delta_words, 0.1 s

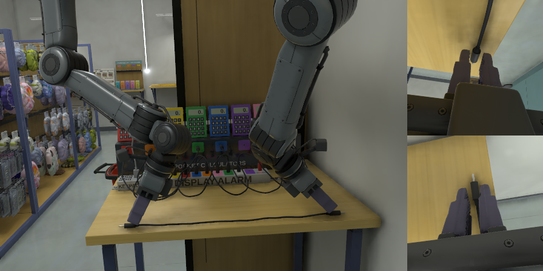R 289 352 768, 68 73 4, 6 0 -100, 16. L -175 355 742, -47 88 -2, 6 1 -100, 16. Base. Camera 1185, -1 22 98, 100 4 0

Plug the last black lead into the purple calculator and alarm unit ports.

R right 8 down 10 away 1 tipright 2 L left 6 down 10 near 1 tipaway 0 B500500500
